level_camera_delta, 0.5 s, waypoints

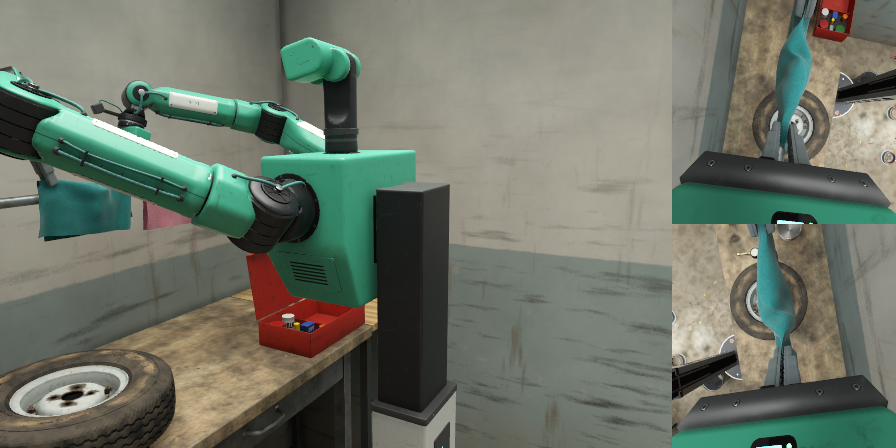R -543 100 1319, -18 94 -29, -84 0 54, 3. L -640 95 1166, 18 94 29, 85 0 -53, 12. Base. Camera 656, 0 17 98, 100 2 0

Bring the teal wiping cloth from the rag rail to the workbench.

R500489499500500500497 L500488500501500500495 B500500500
